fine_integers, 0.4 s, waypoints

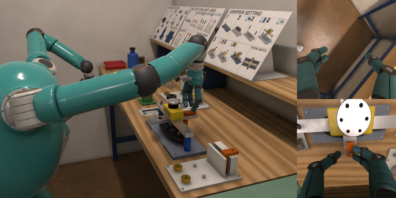R 622 -133 1030, -3 3 -100, 0 100 3, 27, tips 0 -22 146, 12 23 147, -12 23 147. L 324 533 856, 18 30 -94, 74 58 33, 94, tips 0 56 146, 12 -54 147, -12 -55 147. Base. Camera 178 -997 1417, 28 89 -35, 95 -30 -1
62244,-13285,102963,1,-31076,-506,2746,0,-2196,14563,1151,2264,14704,-1151,2255,14685,32441,53303,85614,13055,27624,5459,9374,0,5627,14563,1152,-5443,14675,-1151,-5470,14664,0,0,0

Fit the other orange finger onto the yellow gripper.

62183,-28672,103105,-133,-31261,-241,4127,0,-2974,14554,1151,2920,14699,-1151,2848,14676,32439,53260,85604,13059,27627,5465,9420,0,5663,14552,1152,-5418,14658,-1151,-5539,14652,19,14,-1
